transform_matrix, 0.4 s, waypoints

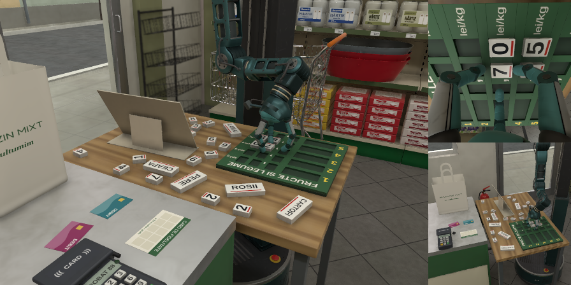R 82 292 30, -1 0 -100, -100 4 1, 57, tips 0 -38 153, 32 18 152, -31 18 152. Base. Camera 777 1031 500, -49 -76 -42, -84 54 0
matrix: -0.035 -0.999 -0.010 0.082 -0.999 0.035 0.000 0.292 0.001 0.010 -1.000 0.030; gripper: 0.057; thumb: 0.000 -0.038 0.153; index: 0.032 0.018 0.152; middle: -0.031 0.018 0.152
base: 0.000 0.000 0.000

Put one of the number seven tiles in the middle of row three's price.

matrix: -0.052 -0.999 -0.011 0.090 -0.999 0.052 0.000 0.295 0.000 0.011 -1.000 0.046; gripper: 0.059; thumb: 0.000 -0.036 0.153; index: 0.035 0.020 0.153; middle: -0.030 0.018 0.152
